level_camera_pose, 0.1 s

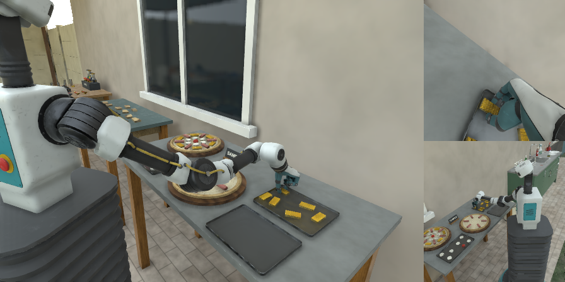R 299 566 912, 0 100 0, 82 0 57, 12, tips 15 27 124, 15 64 125, 6 44 71, -10 40 63, -21 39 57. Base. Camera 585, 0 36 93, 100 0 0
R575642478500600500582500557012t500500500i500500500m500500500r500500500l500500500 B500500500

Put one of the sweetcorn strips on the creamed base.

R574638478500600500582500557000t501505499i500495499m500500498r500500499l500501498
